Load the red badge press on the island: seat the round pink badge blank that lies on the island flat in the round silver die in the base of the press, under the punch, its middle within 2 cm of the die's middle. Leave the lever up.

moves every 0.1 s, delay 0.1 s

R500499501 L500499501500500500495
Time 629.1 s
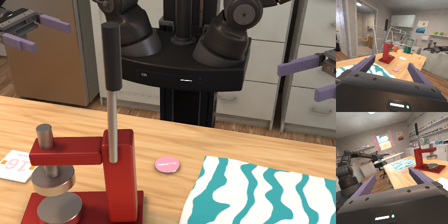C532 R428594481587507451450507414110e390567593 L562594424407507465465505594110e619553524

L496501497
L489504491502499498489
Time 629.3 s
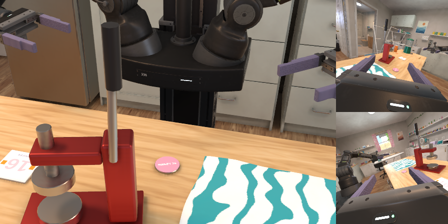C532 R428594481587507451450508414110e390567593 L562594424407507465465505594110e619553524

L481507484504497496500
L474509477505496495494
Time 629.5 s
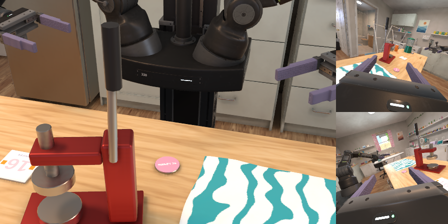C532 R428594481587507451450508414110e390567593 L559595421407510464464504593099e618553522

L468513474506495493500
L463516473507494491495
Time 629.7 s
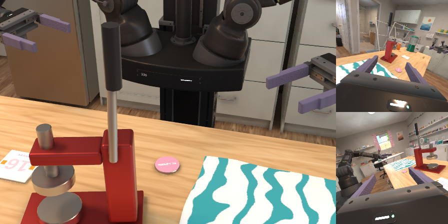C532 R428594481587507451450508414110e390567593 L552598415409515462462501592093e617553519

R500500501 L460518478508493489500
L457519485509492488494
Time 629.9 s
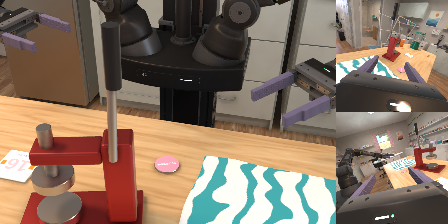C532 R428594481587507451450508414110e390567593 L543602409412523459458499591088e614551514

L457521494509492487500
L457523504509493486494
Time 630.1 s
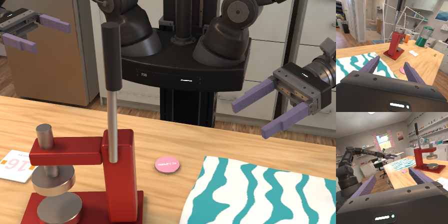C532 R428594481587507451450508414110e390567593 L534606406417534456453496588082e609547511

L459524512508493486500
L461525518506494487500
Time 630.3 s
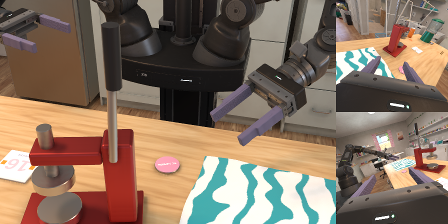C532 R428594481587507451450508414110e390567593 L524612408423545455448496585076e604542509

L463526522505495488500
L465528522505496490500
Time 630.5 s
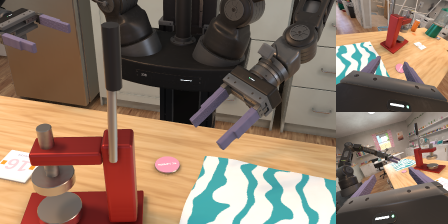C532 R427594481587507451450508414110e390567593 L515618412429554454444497583076e598538508

L469528518504497492500
L474526512502498494500
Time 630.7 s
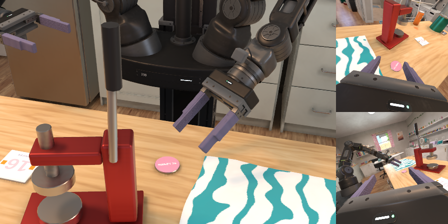C532 R427594481587507451450508414110e390567593 L507624416435560454442498581076e594536505

L481522506
L488516501
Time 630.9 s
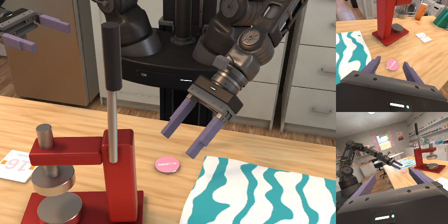C532 R427594481587507451450508414110e390567593 L502630418437563454441500581076e591537501

L494509500
hold
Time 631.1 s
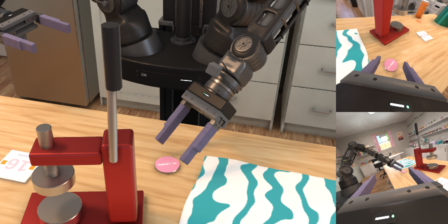C532 R427594481587507451450508414110e390567593 L499633418438563454441500581076e592540497

R501499501
hold
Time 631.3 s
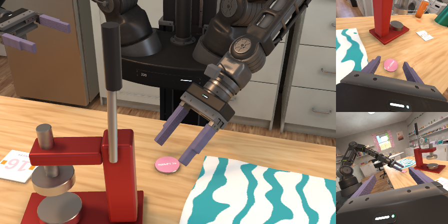C532 R427594481587507451450508414110e390567593 L499633418438563454441500581076e592541496

hold
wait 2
L502498501
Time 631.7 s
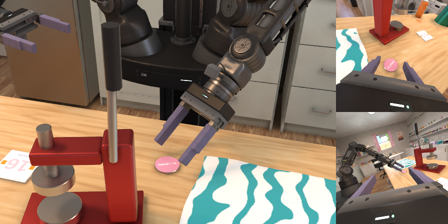C532 R427594481587507451450508414110e390567593 L499633418438563454441500581076e592541496

hold
hold
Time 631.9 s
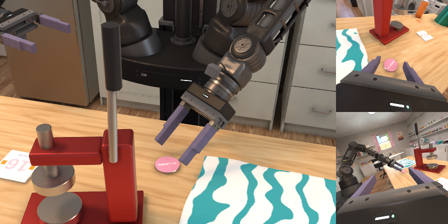C532 R427594481587507451450508414110e390567593 L500633418438563454441500581076e592541497

L500500501
L496504498
L493509495500499500500
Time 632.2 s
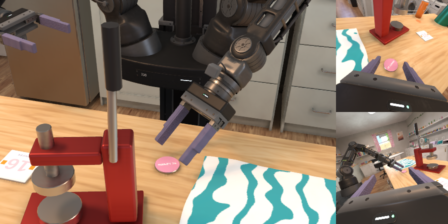C532 R427594481587507451450508414110e390567593 L499633418438563454441500581076e592541497

L494511496
L497511498
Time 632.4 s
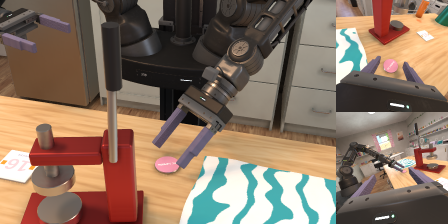C532 R427594481587507451450508414110e390567593 L498635417438563454440500580076e591543494

L499508499
L500504500
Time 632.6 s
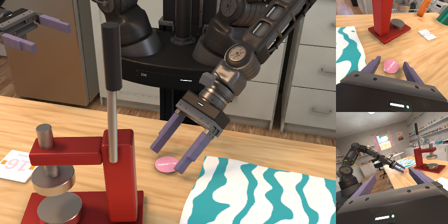C532 R427594481587507451450508414110e390567593 L497638416438563454440500580076e592545492

L501501501
hold
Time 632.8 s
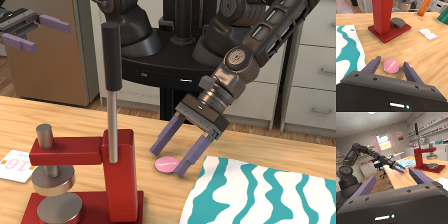C532 R427594481587507451450508414110e390567593 L497639416438563454440500580076e592546491

hold
L500499501500500500470
hold
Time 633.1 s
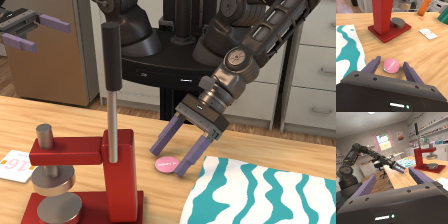C532 R427594481587507451450508414110e390567593 L497639416438563454440500580076e592547491

hold
hold
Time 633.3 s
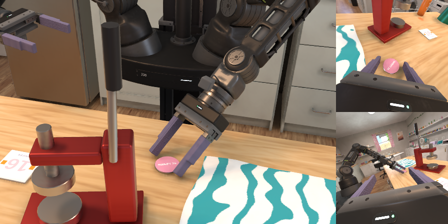C532 R427594481587507451450508414110e390567593 L496639416438564454440500580076e592547491

hold
hold
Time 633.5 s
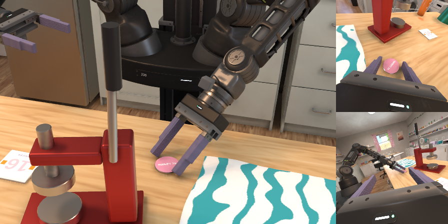C532 R427594481587507451450508414110e390567593 L496639416438564454440500580063e592546491

hold
hold
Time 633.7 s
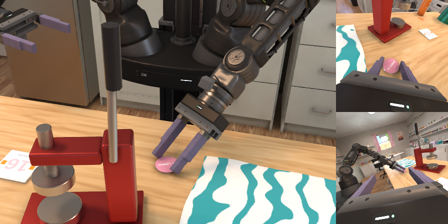C532 R427594481587507451450508414110e390567593 L497639416438564454440500580054e592546491

hold
L501499501499500500490
hold
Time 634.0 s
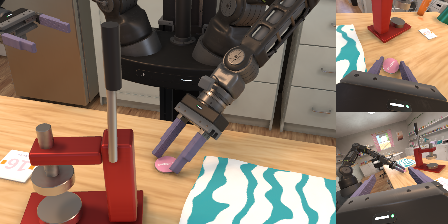C532 R427594481587507451450508414110e390567593 L496639416438563454440500580054e592546491

L501500501500500500500
hold
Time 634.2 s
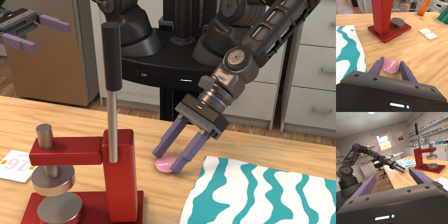C532 R427594481587507451450508414110e390567593 L497639416438563453440500580054e593547491

hold
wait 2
L500492500
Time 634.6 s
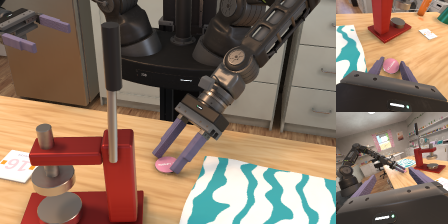C532 R427594481587507451450508414110e390567593 L497639416438563454440500580053e592547491

L498484499
L491478497500497500500
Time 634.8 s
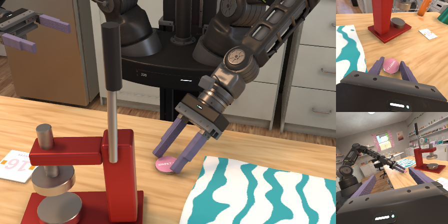C532 R427594481587507451450508414110e390567593 L497638416438563453440500580053e592546491

L483475493500493500500
L475478489500488499500
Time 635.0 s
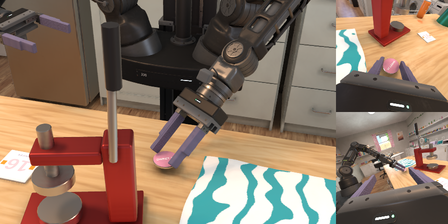C532 R428594481587507451450508414110e390567593 L495634415439563453439500579053e588541493

L470483487500484500500e461485496
L470488487499483500500e464494491
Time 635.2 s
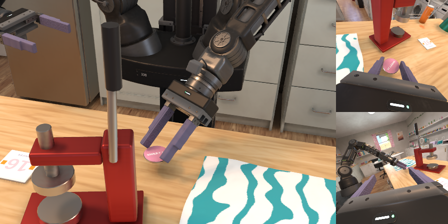C532 R427594481587507451450508414110e390567593 L489629412443564448432500573053e580537493

L472492488499482500500e468502486
L474496489500482500500
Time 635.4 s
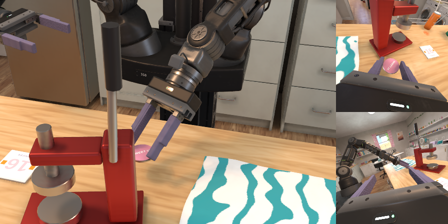C532 R427594481587507451450508414110e390567593 L482626409450563441423500564053e572535491

L474498490500482500500
L474499490500483500500
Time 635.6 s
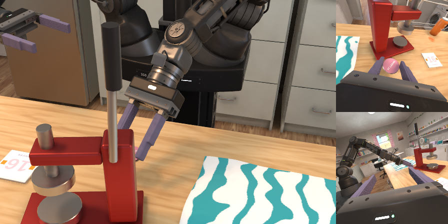C532 R427594481587507451450508414110e390567593 L476625406459564435415500553053e565537488

L473500490500483499500
L472501489499482499500
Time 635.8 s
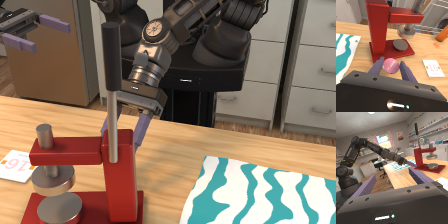C532 R427594481587507451450508414110e390567593 L470625404468564430409500541053e558539484

L471501488499482500500
L473502488499485501500
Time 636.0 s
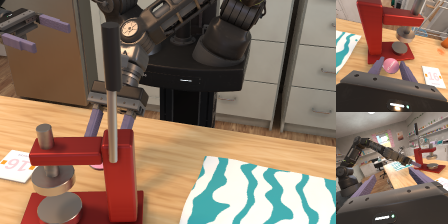C532 R427594481587507451450508414110e390567593 L463625401478564426404501529053e548544480

L476503488500488500500
L482503489500491500500
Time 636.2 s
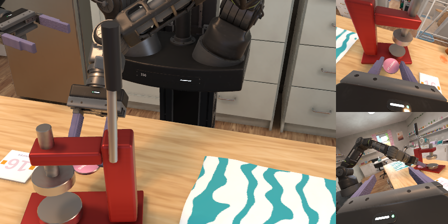C532 R427594481587507451450508414110e390567593 L457626398487564424401500517053e538549478

L488503491499494500500
L495502494
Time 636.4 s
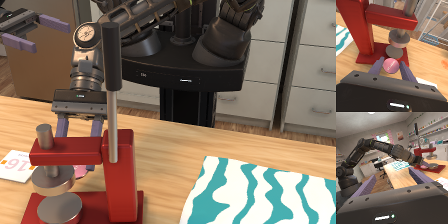C532 R427594481587507451450508414110e390567593 L452627396493564424400501510053e531553477

hold
hold
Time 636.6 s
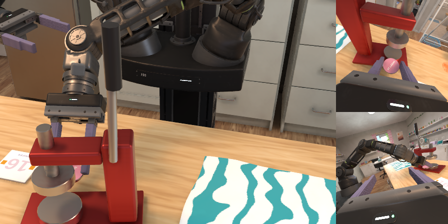C532 R427594481587507451450508414110e390567593 L451628394495564423400501507053e528556477

hold
L500499494
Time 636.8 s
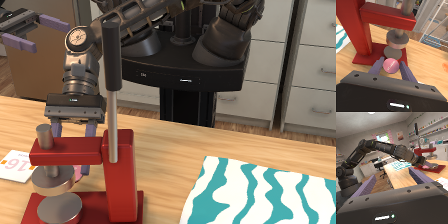C532 R427594481587507451450508414110e390567593 L451628394495563423400501507053e528556477

L500500486500500501500
L500501480
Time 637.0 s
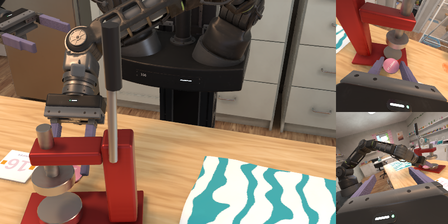C532 R427594481587507451450508414110e390567593 L450627393495563423400501507053e528556477

L500501476
L499501476
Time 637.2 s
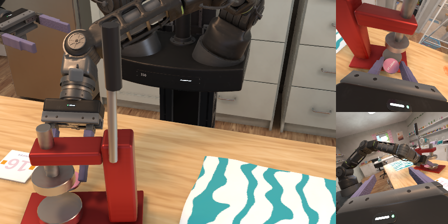C532 R427594481587507451450508414110e390567593 L450628388495564423400500507053e527559476

L500502479
L500503484
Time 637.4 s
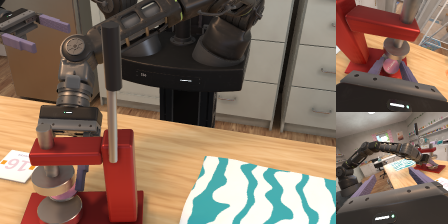C532 R427594481587507451450508414110e390567593 L450628383495564423400500507053e525562474

L500504488
L500503494
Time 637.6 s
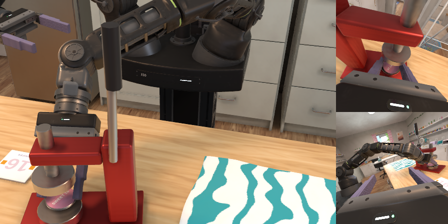C532 R427594481587507451450508414110e390567593 L449629379494564423400500507053e524565474

L501501498
hold
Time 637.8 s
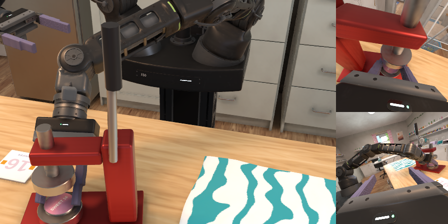C532 R427594481587507451450508414110e390567593 L449631377494564423400500507053e523567474

hold
hold
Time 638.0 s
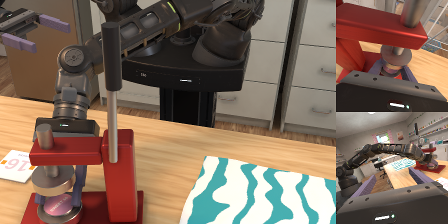C532 R427594481587507451450508414110e390567593 L449631377494563423400500507053e523567473

L501499501500500500515
hold
hold
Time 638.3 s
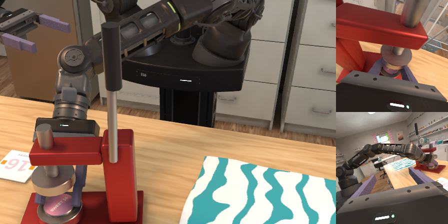C532 R427594481587507451450508414110e390567593 L449631377494563423400500507055e523567473

hold
hold
